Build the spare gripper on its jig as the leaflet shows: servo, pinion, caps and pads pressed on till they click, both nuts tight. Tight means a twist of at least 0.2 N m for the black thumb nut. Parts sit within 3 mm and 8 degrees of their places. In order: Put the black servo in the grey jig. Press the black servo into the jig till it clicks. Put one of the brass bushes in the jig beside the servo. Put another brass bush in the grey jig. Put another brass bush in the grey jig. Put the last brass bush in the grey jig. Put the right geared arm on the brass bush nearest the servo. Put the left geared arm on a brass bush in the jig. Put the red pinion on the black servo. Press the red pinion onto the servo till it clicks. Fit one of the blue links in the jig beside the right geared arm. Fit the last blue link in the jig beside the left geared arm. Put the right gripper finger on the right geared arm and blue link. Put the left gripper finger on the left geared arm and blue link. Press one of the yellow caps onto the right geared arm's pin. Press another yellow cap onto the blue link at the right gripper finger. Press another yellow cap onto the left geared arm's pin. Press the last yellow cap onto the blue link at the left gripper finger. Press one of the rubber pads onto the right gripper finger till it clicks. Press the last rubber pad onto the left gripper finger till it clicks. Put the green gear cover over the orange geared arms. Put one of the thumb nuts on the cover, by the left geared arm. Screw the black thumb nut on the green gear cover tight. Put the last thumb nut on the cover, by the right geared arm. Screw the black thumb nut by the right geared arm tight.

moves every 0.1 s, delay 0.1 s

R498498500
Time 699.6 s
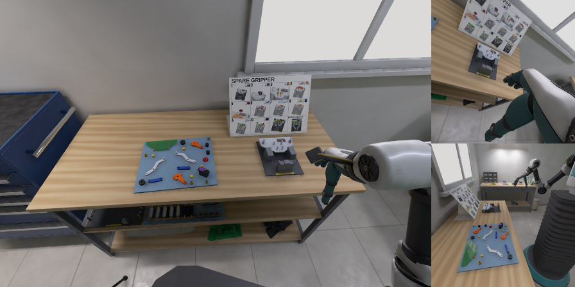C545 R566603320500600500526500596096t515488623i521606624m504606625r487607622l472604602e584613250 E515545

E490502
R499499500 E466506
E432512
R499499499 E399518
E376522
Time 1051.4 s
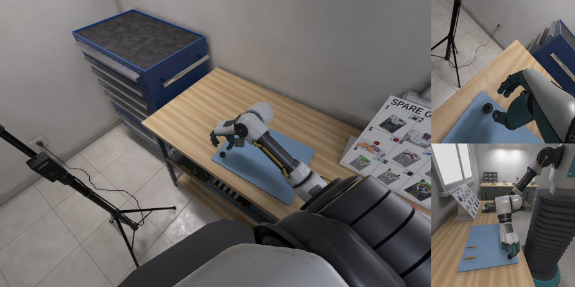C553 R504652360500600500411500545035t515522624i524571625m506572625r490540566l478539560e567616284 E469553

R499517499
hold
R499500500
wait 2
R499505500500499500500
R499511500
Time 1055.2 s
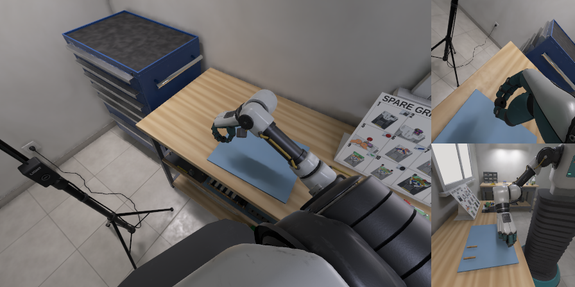C553 R504637360500600500410500544017t515530624i524561625m506564625r490542556l478542551e574610289 E469553

B501493447
B501493439
B500492433
B500491428
Rt500515495r500501499 B500491422
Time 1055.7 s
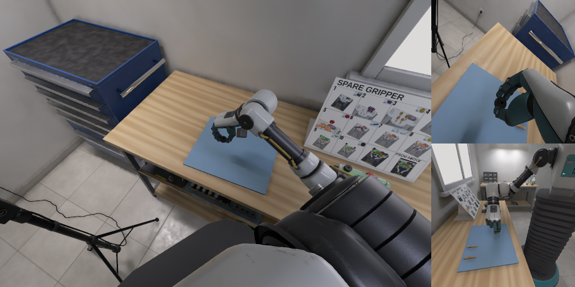C553 R504638360500600500410500544017t515530624i524561625m506564625r490542556l478542551e573610290 E469553

B500490418
B500490414
B500490413
B500490413
B500489414
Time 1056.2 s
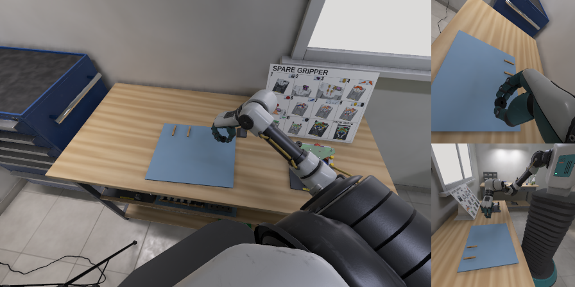C553 R504637360499600500410500544017t515530624i524561625m506564626r490543556l478542551e575610288 E469553

B500489414
B500490417
B500491422
B500491426
B500492431
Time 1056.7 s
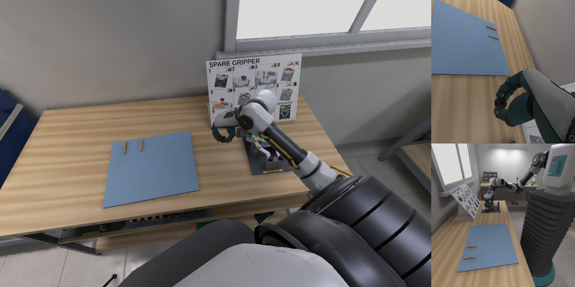C553 R503637360499600500410500544017t515530624i524561625m506564626r490543556l478542551e575610288 E469553

B500493438
B500494445
B500494453
B500495461
B501496470
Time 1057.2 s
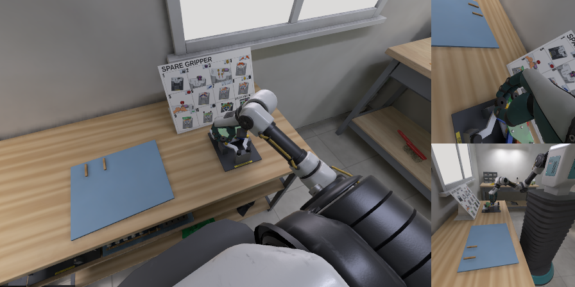C553 R503637360499600500410500544017t515530624i524561625m506564626r490543556l478542551e573610290 E469553

B501498480
B500499490
hold
hold
hold
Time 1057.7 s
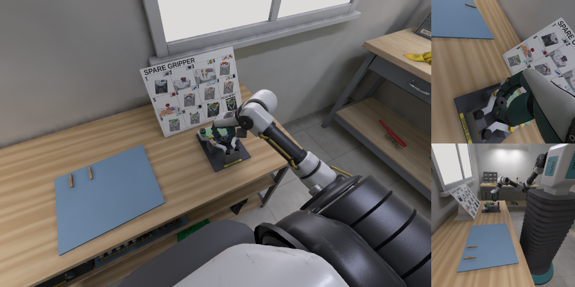C553 R504637360500600500410500544017t515530624i524561625m506564626r490543556l478542551e573610290 E469553

hold
R503498513500493500500
R507498527500485500500
R511499542500478500500t500516496m500490496
R513501548501474500500t501518494i499492497m500489495
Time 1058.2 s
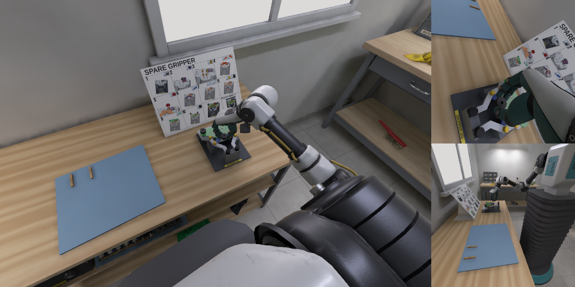C553 R505637366500600500406500535017t515530624i524561625m506564626r490543556l478542551e572608296 E469553

R512502547501475500500
R510504540501478500500
R509506535501480500500
R508510529501483500500
R507515523501486500500
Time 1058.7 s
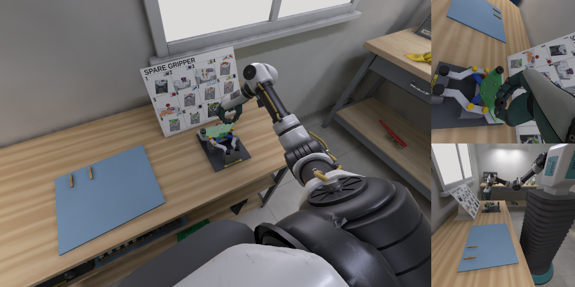C553 R512640389499600500400499492017t515530624i524560625m506564625r490543556l478542551e550600318 E469553

R504512512501492499500
hold
hold
hold
R500498498500500500500
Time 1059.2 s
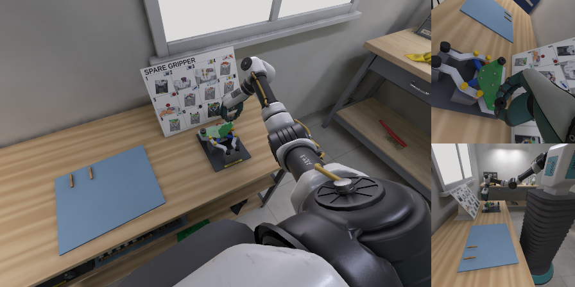C553 R513644394499600501402500483017t515530624i524560625m506564625r490543556l478542551e544597322 E469553

hold
R500500497500501500500
R501501496501502501500
R502502496
R501502497
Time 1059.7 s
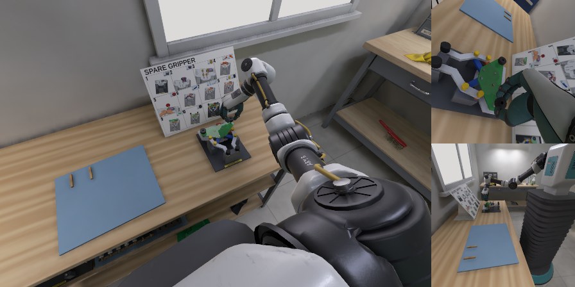C553 R514645393499600501401499484017t515530624i524560625m506564625r490543556l478542551e545598321 E469553

R500502498
R499503498
hold
R500500498
hold
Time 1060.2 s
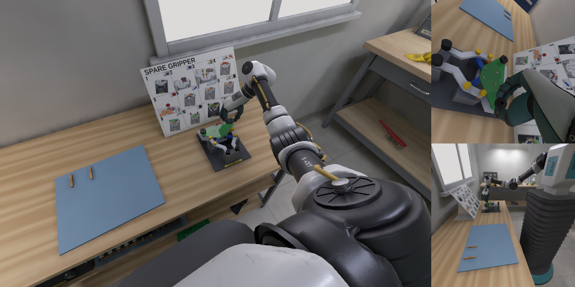C553 R514647393498600501401499484017t515530624i524560625m506564625r490543556l478542551e546598320 E469553

hold
R500499498500513499500t503518494
R500499498499528499500
R501499498499541499500
R501499498499546500500
R501499498500549500500
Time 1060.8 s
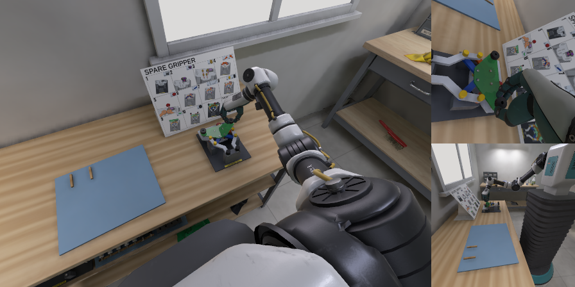C553 R514647393500600501401500516017t515531624i524561625m506565625r490543556l478542551e553603313 E469553

R500499498500551500500
R500499498499552500500
R501499499499553500500
R501499499500556499500t502516495i498491497m499487495
R501499498500558499500
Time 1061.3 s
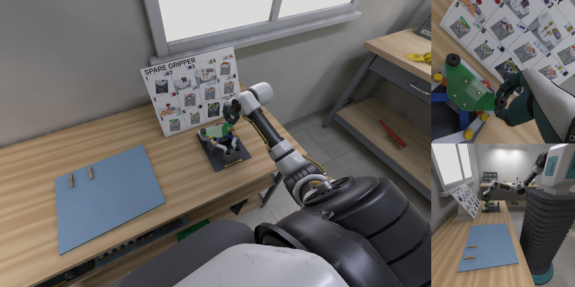C553 R513647393499600499449500586017t516532624i525562625m507565625r490543556l478542551e554614299 E469553

R502499498500558499500
R502499498500558498500
R502499497499558498500t499516495i497490497
R502499497499559498500
R502499497499559499500t497516495m500490496
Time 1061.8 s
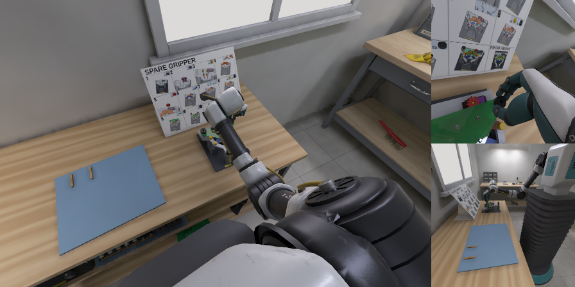C553 R514647393498600500544501590017t519531624i525563625m506564625r490543556l478542551e529619297 E469553

R502499496499558498500
R502498496499557498500t496517495m500491497
R501498496499554499500
R501498495499551499500t496514496i499493498m500494498
R501498495499545499500t499505499i500498500m500498499
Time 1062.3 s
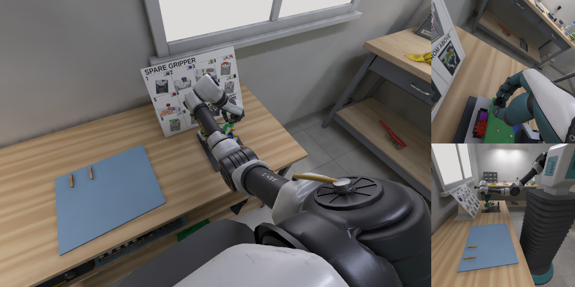C553 R514647393499600501599501512017t518530625i524562625m506563625r490543556l478542551e511605312 E469553

R501498495499535499500t501500500i500502500m500501500
R501497495499510500500t501498500i500504500m500504500
R500497496499484500500t501496499i500506500m500506500
R500497497500465500500t498496499i500507500r500499504l501498502
R500496498500455500500t496498499i500505500r500499503l501497503
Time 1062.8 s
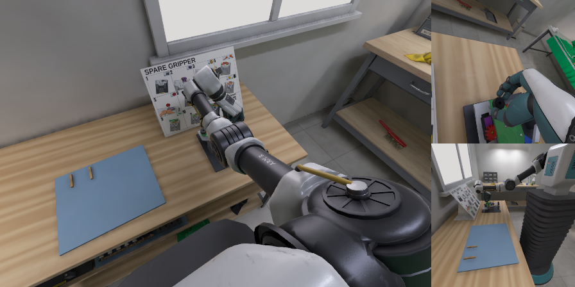C553 R514647393500600500597500477026t520525625i524565625m507566625r490543556l478542551e507596319 E469553

R500497498500449500500i500502500r500498506l500498505
R499498499500444500500t498500500m500501500r500499504l500499504
R500499499501440500500
R500498499501439500500r500500502l501500502
R500498498501439500500r500500502l501500502
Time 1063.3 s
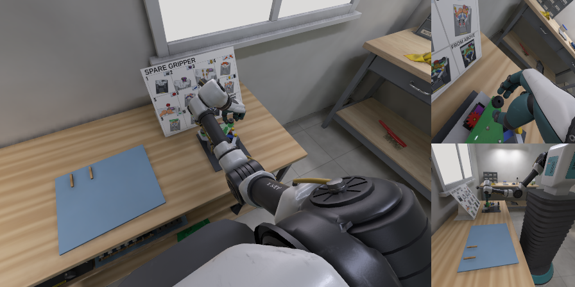C553 R514646393500600499578501562031t515523624i524570625m507570625r490541562l478539557e519615302 E469553

R500498499500440500500r500500502
R500499499500439501500r500500502l500500502
R499498499500441501500r500500502
R499498499500443501500
R499497499500444501500
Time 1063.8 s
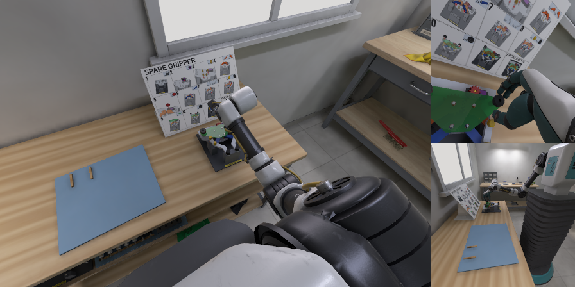C553 R514647393501600500485501599031t515523624i524570625m507570625r490541565l479539559e545619296 E469553

R499498499499446502500
R499498500499448502500
R500498500499449501500
R500497500500449501500
R499498500499449501500
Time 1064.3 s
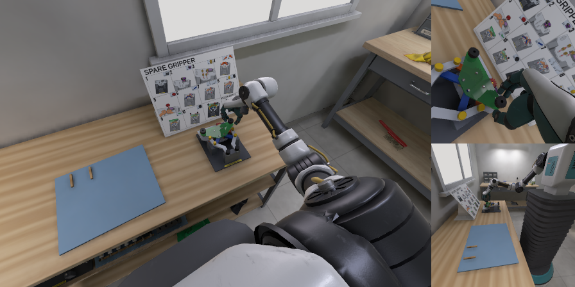C553 R514647393501600500411501546032t515523624i524570625m506570625r490541566l478539560e557607308 E469553

R499499500499451501500t500504500i500495500m500496500
R499499499499456501500
R499499498500464501500t500504500i500495500m500496500
R499498497500479500500t500504500i500495500m500501500
Ri500495500m500501500
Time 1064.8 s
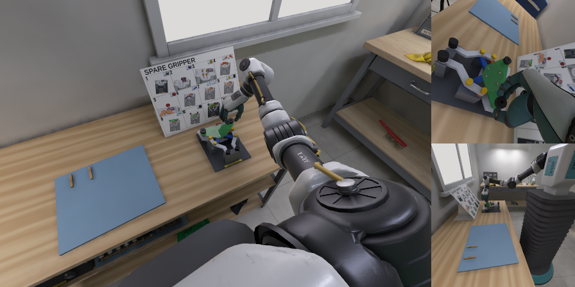C553 R514647393500600500405500470024t515527624i524565625m506566625r490541566l478539560e540594325 E469553

Rt500499500i500495500
Rt500501500i499499500
Rt500506499i499497499m500497500r500500499l501501499
Rt501509498i499496498m500496499r500500497l501500497
Rl501500497
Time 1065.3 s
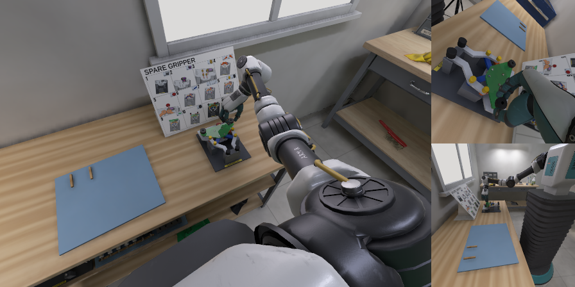C553 R514647393500600500407500464021t515528624i524562626m506567625r490541566l479539560e537592326 E469553

R500497498t501509498i499494499m500496499r500500497l501500497
Rt500511497i499493498m499495498r500500497l501500497
Rt500512497i499492498m499494498
Rr500500497l500500498
R500497498t501513497l500500498
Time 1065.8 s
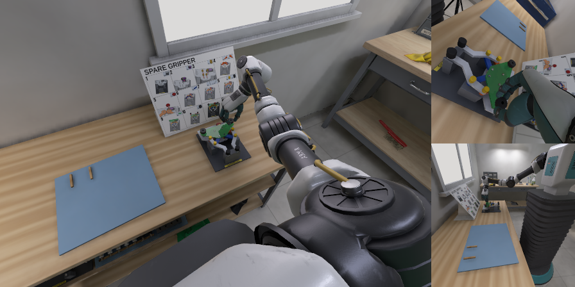C553 R514647393500600500407500464018t515530624i524561626m506565625r490540561l479539555e537592326 E469553

Rr500501497
R500498498500510500500l500501498
R500498499500524500500
R500498499501538500500t500513496i498492497m500494498r500501498
R500498499501546500500t501514495i498491497m500493497l500501499
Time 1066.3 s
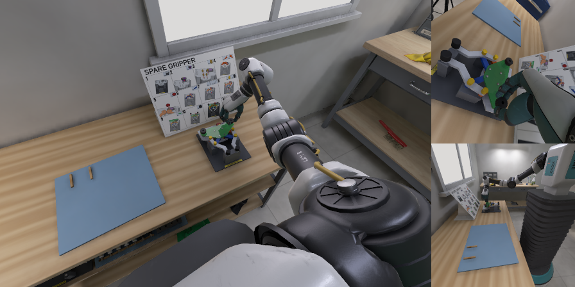C553 R514647393501600499401500484017t515531624i524560626m506566625r490541557l479540552e547599319 E469553

R500498499500550500500t502516495i498490497m500491497r499501499
R500498500500551500500t503516495r499501499l500501499
R500498501501551500500i498490496m500490496l500501500
R500498501501551500500i497489496
R501498500501551500500
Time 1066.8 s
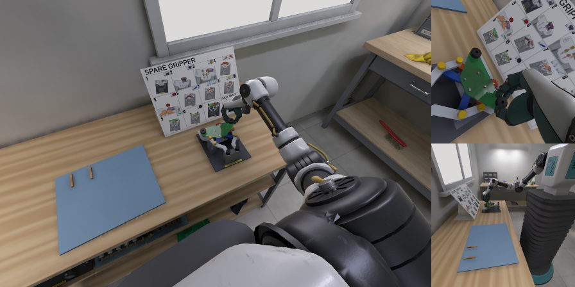C553 R513647393500600499418501557016t515532624i525560626m506566625r490543556l478541551e557609306 E469553

R502498500501553499500
R502498500500556498500
R502498500500559498500
R503498499500560498500
R503498498500561498500
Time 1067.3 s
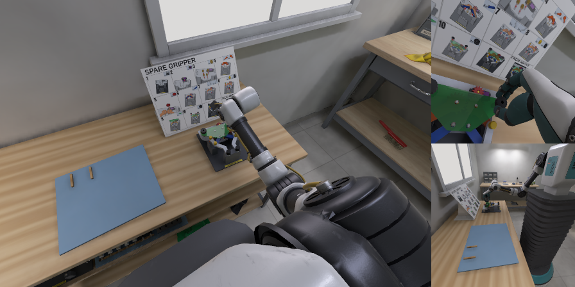C553 R513647393499600499498501600017t516531624i524561626m507565625r490543556l478542551e542619296 E469553

R503498498499562498500
R502498497499561498500
R501498497499562498500t499517494m499492497
R501498496499559499500
R501498496499555499500
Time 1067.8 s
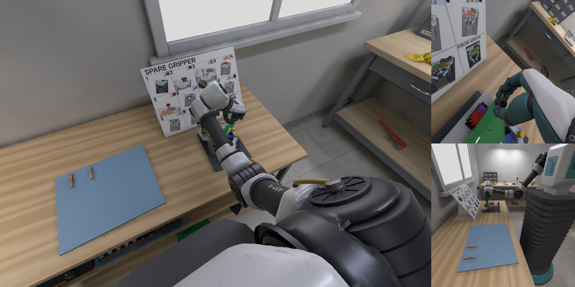C553 R514647394499600501586501550017t517531624i524561626m506565625r490543556l478542551e517613304 E469553

R501498495498551499500t499513496i498492497m500494498
R500497495498545499500t500505499i500498499m500498499
R499497495498536500500t500499500i500502500m500501500
R499497495499514500500t500497500i500504500m500504500
R499496495499489500500t500496500i500505500m500505500
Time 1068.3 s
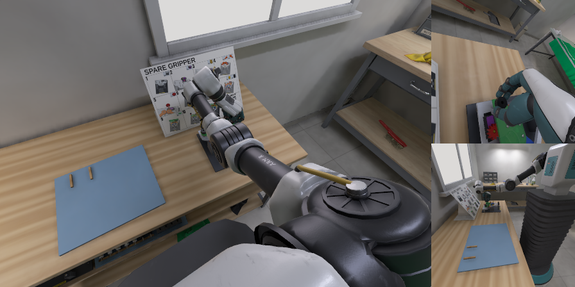C553 R514647394500600501595500470019t516530624i524562626m506566625r490543556l478542551e506592321 E469553

R499497495499469500500t499495500i500508500m500506500r500500503l501498502
R500496497499458500500i499508500m500501501r500499504l501497503
R500498498500451500500i499503500r500498507l500499504
R500498499500445500500m500498500r500499504l500499503
R500499499500441500500r500500504
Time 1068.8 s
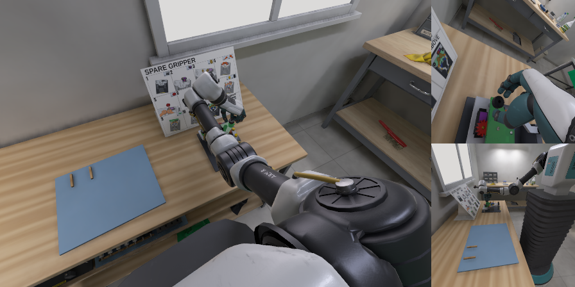C553 R514646393500600500598500520032t516524624i524572626m506570626r490541560l478539554e512607311 E469553

R500498499500440500500r500500502l501500502
R500498499501439500500r500500502l501500502
R500498499501439501500r500500502
R499498499500439501500l500500502
R499498499500440501500r500499501
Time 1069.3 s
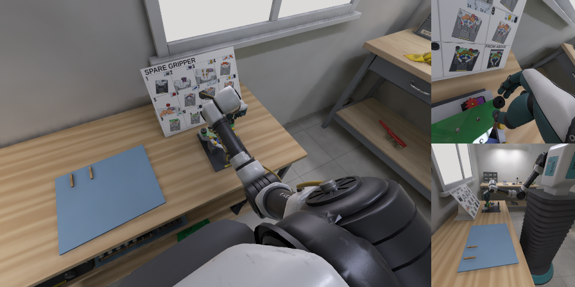C553 R514647393500600500522500598031t515524624i523570626m506569625r490541565l479539558e538620296 E469553

R499498499500442501500r500499501l500500502
R499498499500445501500
R499498499500446501500
R500498499499447501500
R500497500499448501500
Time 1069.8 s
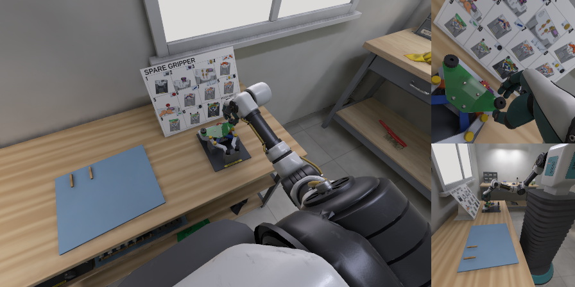C553 R513647393501600500431501572031t515524624i523570626m506569625r490540566l478539560e557610304 E469553

R500497500499450501500
R500498500499449502500
R499499500499450501500t500505500i500495500m500496500
R498499500500455501500i500494500
R498499498500461500500t500505500i500494500m500495500
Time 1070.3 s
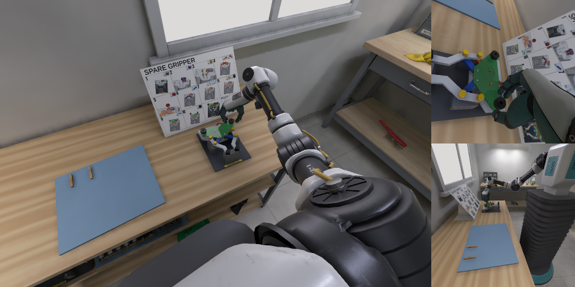C553 R514647393501600500400501501029t515525624i523569626m506569625r490540566l478539560e548601318 E469553

R499498497499475500500t499500500i500494500m500495500
R499497497499489500500i500494500m500495500
Ri500494499m500495500
Ri500499499m500495500
Rt500508498i500496499m500498499r500500499l501500499
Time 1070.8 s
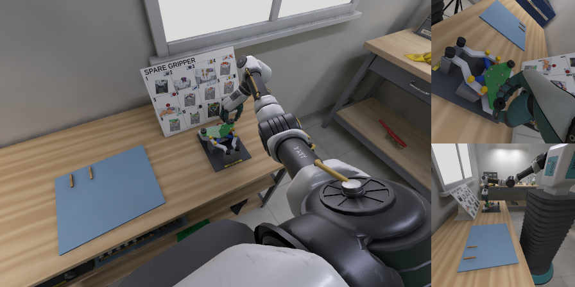C553 R514647393500600500407500464021t515525625i524561626m506561625r490540566l478539560e537592327 E469553

R501498499500507500500t501516496i499493498m500496497r500500497l501500497
R501498499500520500500t501516496i499492498m500495497
R501498498501534499500r500500497l501500497
R501498498501543499500t501515496i498491497m499493497r500500497l501501497
R501498498500549500500t502516495i498490496m499491496
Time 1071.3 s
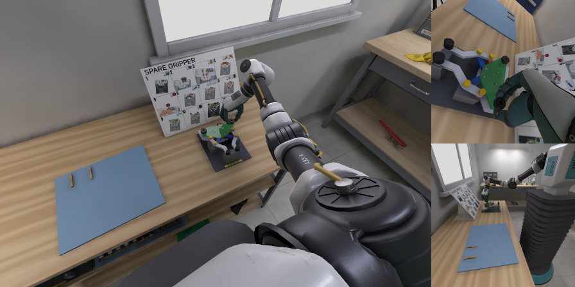C553 R514647393501600500401501488018t515528624i524560626m506562625r490540563l479539557e545598321 E469553

R501498498500551501500t503518495i498489496m499490496r500500497l500500498
R501498498500552500500r500500497l500500498
R500498498501551500500t504517495l500500498
R500498498501551500500i497489496r500501498l500501498
R500498498500552500500
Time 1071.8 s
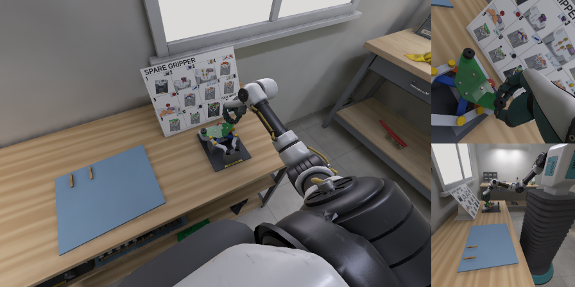C553 R514647393500600500432500574017t515529624i525560626m505562625r490540559l479540553e556613301 E469553

R501499498500555499500
R501498498500558499500m500490495r500501499l500501499
R500498498500560499500
R500499498500561499500
R500498497499561498500i498488496m500491496r499501499
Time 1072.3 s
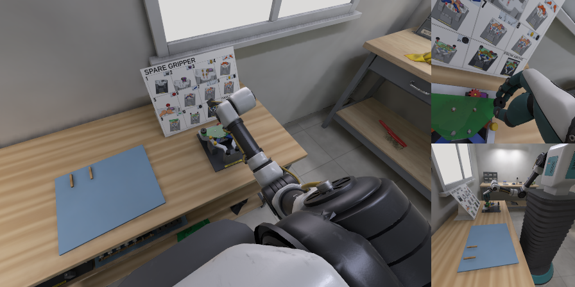C553 R514647393498600500513500599017t516529624i524561626m506561625r490541557l478541551e539620296 E469553

R500498497499561498500
R499498497499561499500
R499498497500560499500
R499498498500556499500
R499498498499552499500t501516495m500492497r500501499
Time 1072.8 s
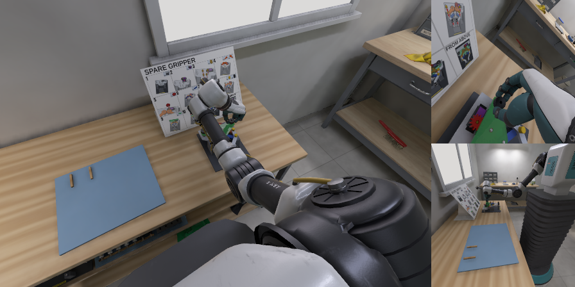C553 R515648393499600501596501528017t517529624i525561626m506561625r490542556l478541551e512607310 E469553

R499497498499545499500t500508498i499495498m500496498r500501500
R499497498499538500500t501500500i500501500m500501500r500499500
R499497498500524500500t501498500i500503500m500502500r500499500
R499496498500500500500t501496500i500504500m500504500
R500496498500478500500t500494500i500509500m500506500r500499502l500499501
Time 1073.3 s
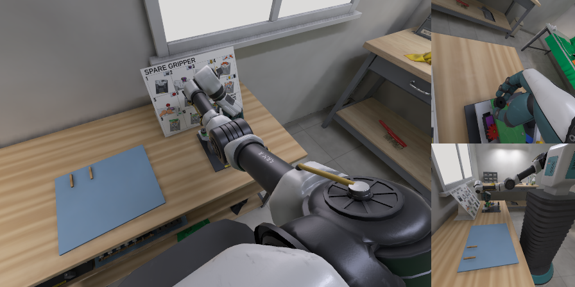C553 R514647393500600500594500467022t516527624i525563626m506564625r490542556l478541551e506592322 E469553

R500497497500462500500t499497500i499507500m500506500r500499504l500499503
R501497498500454500500i499504500m500504500l501497504
R500498498500448500500i499500500m500501500r500500506l501499505
R500497499501444500500t499501500
R500498499501440500500r500500504l500500502
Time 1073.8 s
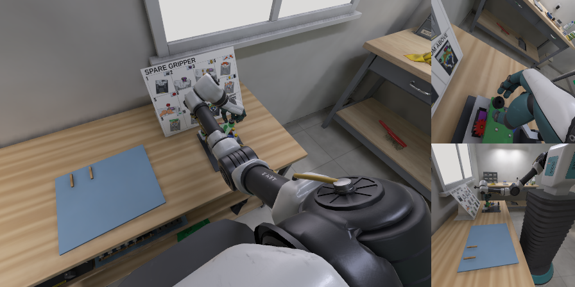C553 R514647393500600500592501539032t516523624i524570626m506570625r490540562l479539556e516613305 E469553

R501498499501439500500l500500502
R500498499500439500500r500500502
R500498499500439500500l501500502
R499498499500440501500
R499499499500442501500
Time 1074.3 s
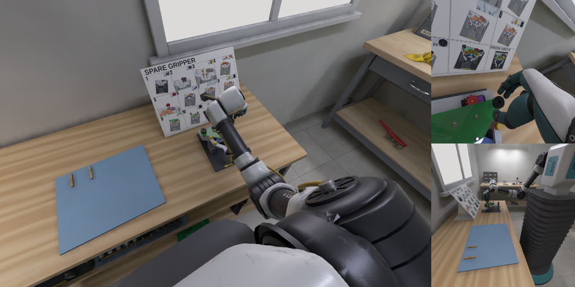C553 R514647393501600500511500599031t515524624i524570626m506570625r490540566l479539559e541619296 E469553

R499498499500443501500
R499498499500446501500
R500498499500448502500
R500498500499450502500
R500498500499450501500
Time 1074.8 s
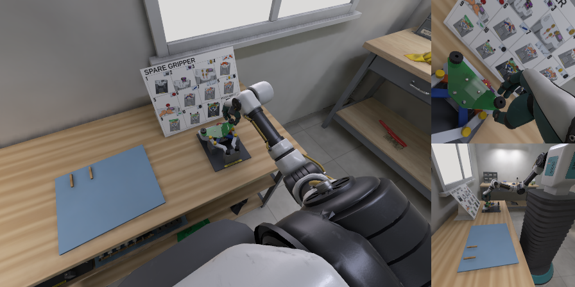C553 R514647393501600500425500566031t515524624i524570626m506570625r490541566l479539559e558609305 E469553

R499498500499450501500
R499498500499449501500
R499498499499451501500t500505500i500494500m500495500
R499499499500457501500
R499499498500466500500i500494500m500495500
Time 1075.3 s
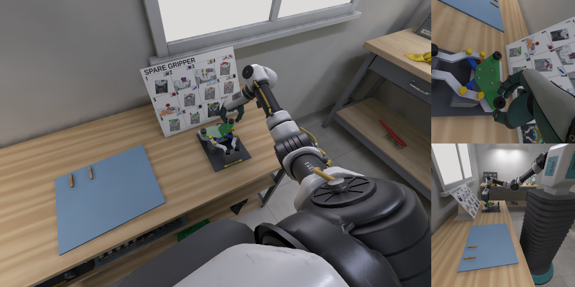C553 R514647393501600500400501494029t515525624i524569626m506569625r490541566l479539559e547599319 E469553

R499498497500481500500t500504500i500494500m500495500
Rt500499500i500493499m500495500
Ri500499499m500495500
Rt500507498i499496499m500499499
Rt501515496i499494498m500497498r500500497l500500498
